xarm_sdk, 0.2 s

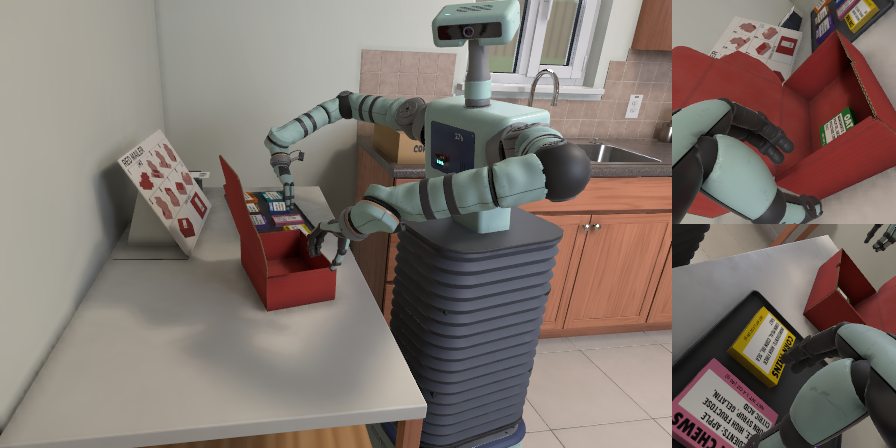R 432 -362 874, 1 0 -100, 11 99 1, 77, tips 13 -6 104, 17 84 106, 4 84 105. L 521 178 938, 18 -19 -96, -33 91 -24, 40, tips 13 -13 105, 18 -66 105, 4 -66 106. Base. Camera 860 999 1359, -38 -85 -36, -92 39 5
right.set_servo_cartesian([432.3, -362.3, 874.4, 179.7, 0.4, 173.5])
right.set_gripper_position(815)
right.move_thumb(12.7, -5.7, 104.3)
right.move_index(17.4, 84.2, 105.6)
right.move_middle(3.6, 84.2, 105.3)
left.set_servo_cartesian([521.2, 178.0, 937.8, -165.8, 5.7, -158.7])
left.set_gripper_position(427)
left.move_thumb(12.8, -13.1, 104.6)
left.move_index(17.7, -66.3, 104.8)
left.move_middle(3.9, -66.1, 105.7)
base.move(0.0, 0.0, 0.0)

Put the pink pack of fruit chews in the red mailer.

right.set_servo_cartesian([428.3, -369.9, 871.2, 180.0, 0.1, 175.2])
right.set_gripper_position(813)
right.move_index(17.4, 84.2, 105.7)
right.move_middle(3.6, 84.4, 105.3)
left.set_servo_cartesian([521.1, 178.0, 937.3, -165.9, 5.7, -158.7])
left.set_gripper_position(424)
left.move_thumb(12.7, -13.4, 104.6)
left.move_index(17.8, -66.1, 104.8)
left.move_middle(3.9, -65.9, 105.6)
base.move(0.0, -0.1, 0.0)
